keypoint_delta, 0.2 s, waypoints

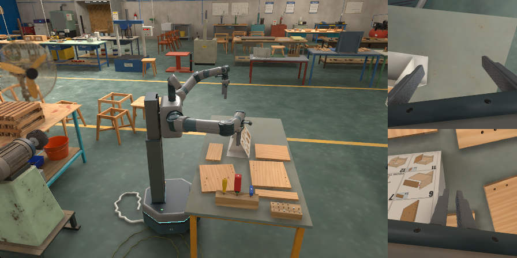R 350 1072 1920, 0 100 0, -44 0 -90, 16. L 289 862 2527, 0 100 0, -7 0 100, 128. Base. Camera 1220, -1 44 90, 100 1 0

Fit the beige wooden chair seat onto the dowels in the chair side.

R501500501501501503497500495 L500500500501500500501501500 B504509496
